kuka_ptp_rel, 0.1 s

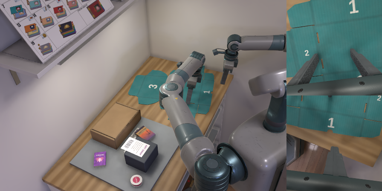R joints 97 58 -98 104 92 -79 2, 615 -349 72, 10 9 -99, 69 -73 0, 0. L joints 88 -14 -95 50 83 -88 108, 682 -163 18, 10 10 -99, 68 -73 0, 92. Torso joints 628. Base. Camera -317 651 1161, 67 -35 -66, -53 -84 -9

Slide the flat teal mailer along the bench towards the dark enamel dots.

R: PTP_REL {A1 -0.91, A2 2.37, A3 0.22, A4 2.51, A5 -0.90, A6 1.88, A7 0.38}
R: GRIP(0.1)
L: PTP_REL {A1 0.10, A2 -0.12, A3 0.12, A4 -0.25, A5 0.06, A6 -0.16, A7 -0.16}
